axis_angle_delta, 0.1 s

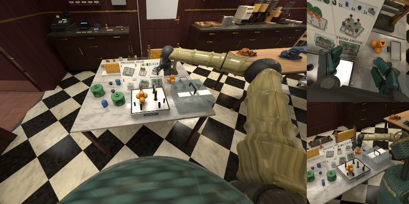R 922 -172 224, 46 -1 -89, -1 -100 0, 89. Base. Camera 130 -8 698, 68 -7 -73, -10 -100 0

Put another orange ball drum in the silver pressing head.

position: 3.8 -4.0 -0.2; rotation: 0.01 -0.62 -0.79 1.3
base: 0.0 0.0 0.0
